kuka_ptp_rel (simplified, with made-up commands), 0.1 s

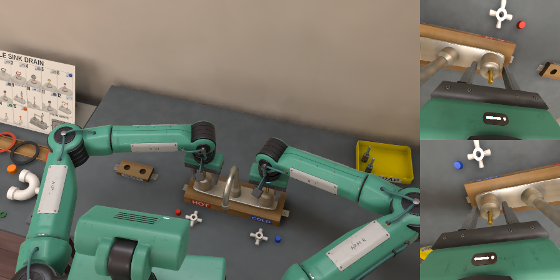R joints 108 57 -110 121 -85 80 -105, 491 -264 89, 1 0 -100, 22 98 0, 55. L joints 92 9 -92 93 -88 89 -108, 535 -69 90, 0 1 -100, 20 98 1, 59. Torso joints 573. Base. Camera -222 -188 1260, 61 8 -79, 9 -100 -3

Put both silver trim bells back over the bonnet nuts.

R: GRIP(62.6)
L: GRIP(62.6)
